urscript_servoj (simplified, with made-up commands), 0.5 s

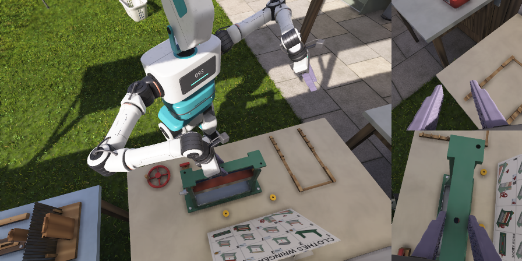R joints 95 57 -79 109 -79 82 -9, 470 -185 304, 17 33 -93, 89 -46 0, 40. L joints 136 73 -121 125 -110 86 78, 482 401 347, 54 30 -79, 50 -87 0, 49. Torso joints 390. Base. Camera 656 -399 1017, -46 30 -84, 66 75 -9
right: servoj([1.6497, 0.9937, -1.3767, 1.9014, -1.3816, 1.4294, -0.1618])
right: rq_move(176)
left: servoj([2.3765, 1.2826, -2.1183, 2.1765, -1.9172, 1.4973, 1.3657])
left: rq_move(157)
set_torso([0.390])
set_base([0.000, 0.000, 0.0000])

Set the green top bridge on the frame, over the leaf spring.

right: servoj([1.6054, 1.0099, -1.3894, 1.9193, -1.4119, 1.3825, -0.1710])
right: rq_move(254)
left: servoj([2.3768, 1.2839, -2.1183, 2.1780, -1.9177, 1.4977, 1.3659])
set_base([0.000, 0.000, -0.0002])
